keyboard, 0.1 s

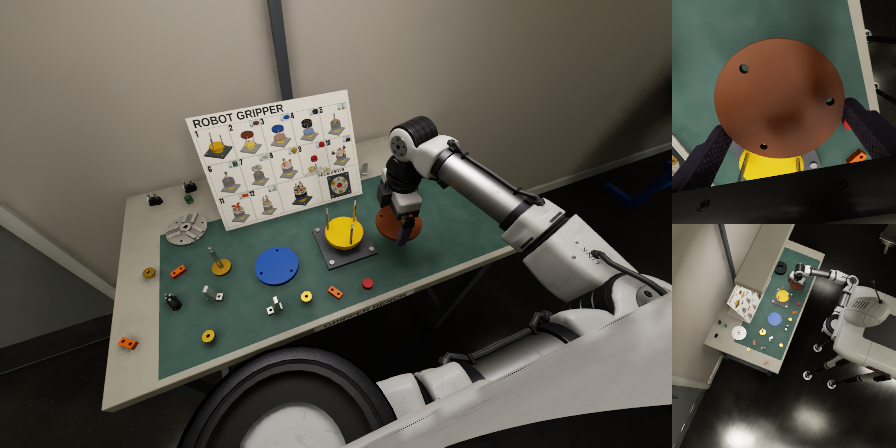R 134 502 416, 0 100 0, 21 0 -98, 108. Base. Head -21 51. Camera 1469, 0 78 63, 100 0 0

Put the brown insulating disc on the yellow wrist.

> a22 r16 w3 q2 x10
